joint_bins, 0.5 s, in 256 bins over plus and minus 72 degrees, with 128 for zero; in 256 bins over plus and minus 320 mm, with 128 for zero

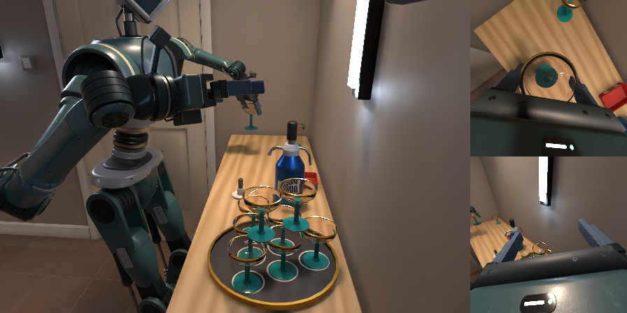R joints -7 58 45 108 -55 66 -59, 418 -396 481, 68 73 -7, 71 -64 28, 110. L joints 73 110 -88 126 -119 66 72, 308 534 220, 28 33 -90, 74 -67 -2, 89. Torso joints 484. Base. Camera 531 -945 588, -19 91 -37, 98 20 -1

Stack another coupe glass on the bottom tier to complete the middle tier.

128 128 128 128 128 128 128 255 134 107 136 147 128 144 131 197 128 128 128 128
